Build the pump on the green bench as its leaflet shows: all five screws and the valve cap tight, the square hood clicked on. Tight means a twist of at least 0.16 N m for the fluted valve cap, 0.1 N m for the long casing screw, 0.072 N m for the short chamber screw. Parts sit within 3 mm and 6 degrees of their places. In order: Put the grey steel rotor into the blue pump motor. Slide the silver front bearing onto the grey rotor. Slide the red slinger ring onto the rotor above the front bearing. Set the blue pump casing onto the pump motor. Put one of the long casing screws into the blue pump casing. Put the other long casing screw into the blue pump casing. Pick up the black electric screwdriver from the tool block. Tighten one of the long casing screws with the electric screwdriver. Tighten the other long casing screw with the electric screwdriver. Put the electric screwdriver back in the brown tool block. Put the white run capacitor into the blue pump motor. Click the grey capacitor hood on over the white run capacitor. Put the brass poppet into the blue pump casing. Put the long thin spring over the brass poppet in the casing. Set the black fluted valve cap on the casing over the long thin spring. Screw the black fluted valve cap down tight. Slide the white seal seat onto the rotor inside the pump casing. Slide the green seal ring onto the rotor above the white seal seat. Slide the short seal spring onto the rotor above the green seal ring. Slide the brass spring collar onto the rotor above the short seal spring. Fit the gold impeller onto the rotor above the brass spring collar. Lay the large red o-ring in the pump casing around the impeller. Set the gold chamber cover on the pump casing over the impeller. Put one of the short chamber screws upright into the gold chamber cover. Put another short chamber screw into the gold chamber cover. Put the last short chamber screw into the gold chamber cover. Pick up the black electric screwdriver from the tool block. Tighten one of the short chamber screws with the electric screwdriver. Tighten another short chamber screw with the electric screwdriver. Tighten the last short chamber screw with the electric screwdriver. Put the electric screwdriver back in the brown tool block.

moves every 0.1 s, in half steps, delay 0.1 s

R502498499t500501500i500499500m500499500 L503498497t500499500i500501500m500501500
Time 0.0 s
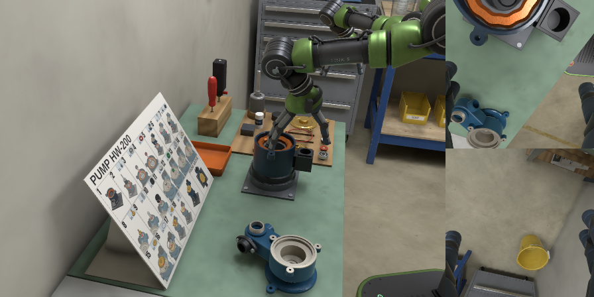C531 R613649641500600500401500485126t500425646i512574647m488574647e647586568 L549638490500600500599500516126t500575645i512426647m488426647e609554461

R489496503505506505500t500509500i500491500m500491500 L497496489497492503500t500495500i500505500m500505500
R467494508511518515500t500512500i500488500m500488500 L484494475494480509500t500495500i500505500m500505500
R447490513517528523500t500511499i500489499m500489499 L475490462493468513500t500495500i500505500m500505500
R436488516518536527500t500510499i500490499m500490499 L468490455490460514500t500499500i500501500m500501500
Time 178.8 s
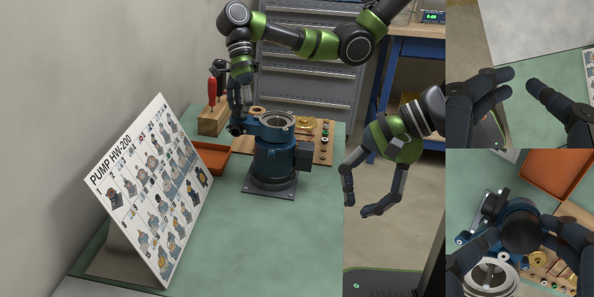C531 R512629519500600501463499593039t500472646i512528647m488528647e589592547 L557610392464591477416480551013t500515645i512486647m488485647e641613445

R502500501500534500500t500506498i500496499m500495499
R502500501500572500500t500512496i500492497m500491497
R501500502500610500500t500514495i500489497m500488497
R501498502500634500500t500510497i500492498m500491498
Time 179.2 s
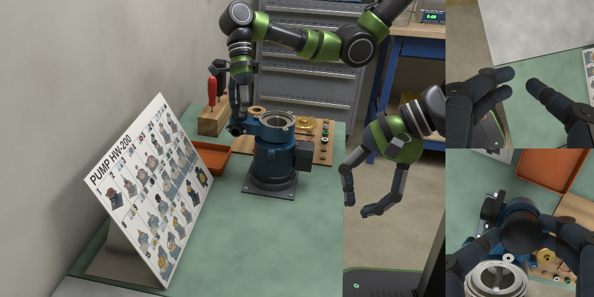C531 R512630519501600502495498600036t500474645i512527646m488527646e594595547 L557610392465591477416480551013t500515645i512486647m488485647e641613445

R501498502499646502500t500511497i500491498m500490498
R501498502499648502500t500513496i500490498m500489497
R501498502499638504500t500515496i500488498m500487497
R501498502499620504500i500488497
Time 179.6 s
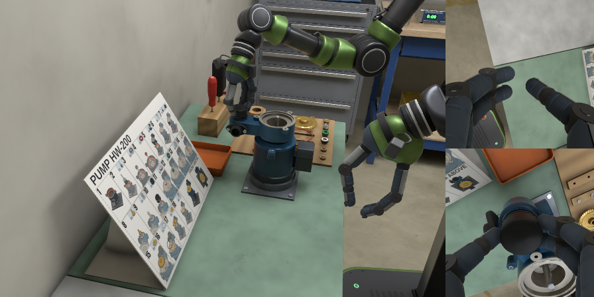C531 R511630519502600501578498563036t500474645i512526646m488527646e603601546 L557610392465591477416480551013t500515645i512486647m488485647e641613445

R502498501499580504500
hold
hold
hold
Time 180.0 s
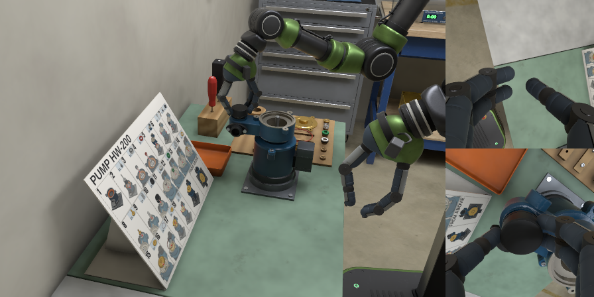C531 R511630519501600500591499541036t500474645i512526646m488527646e606602545 L557610392464591477416480551013t500515645i512486647m488485647e641613445

hold
Rt500510497i500492498m500492498
R502498501500492500500t500503499i500497499m500497499
R502498501500464500500t500499500i500501500m500501500
R502498501500430500500t500498500i500502500m500502500
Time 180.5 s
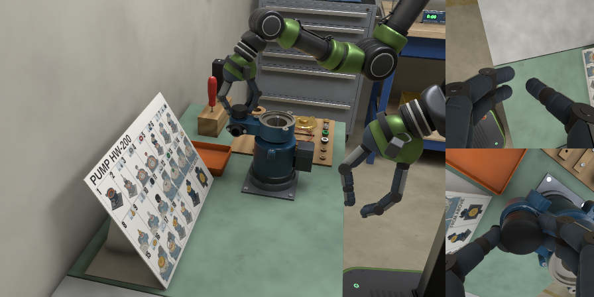C531 R511630519501600500590499544037t500473645i512527646m488528646e606602545 L557610392464591477416480551013t500515645i512486647m488485647e641613445

R504498501500394500500t500497500i500503500m500503500
R504498501500368500500t500496500i500503500m500504500
R502498501498356499500
R502498501498352499500t500498500i500502500
